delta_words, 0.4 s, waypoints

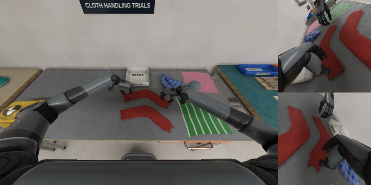R 205 586 389, 0 100 0, -78 0 63, 36, tips 17 21 123, 26 73 125, 6 73 124, -15 74 121. L -95 583 456, 0 100 0, -97 0 -26, 36, tips 17 -21 123, 26 -73 125, 6 -73 125, -15 -74 121. Base. Head 0 52. Camera 1456, 0 79 62, 100 0 0

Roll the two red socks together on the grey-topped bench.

R left 4 down 53 away 5 cw 1 open 1t500500500i500500500m500500500r500500500 L right 4 down 54 away 1 ccw 1 close 1t500500500i500500500m500500500r500500500 B500500500 E500500
